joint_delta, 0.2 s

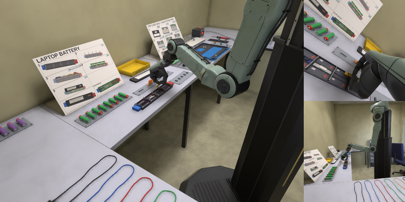R joints 66 4 103 4 -75 -16, 311 -446 807, -11 2 -99, 62 -78 -8, 0, tips 22 44 129, 25 65 131, 8 54 76, -14 52 67. Torso joints 673. Base. Camera 509 555 1334, -13 -84 -54, -99 16 -2

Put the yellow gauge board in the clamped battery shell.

R474478508488510525501t501504497i501495498m500500500r500500500 B500500500
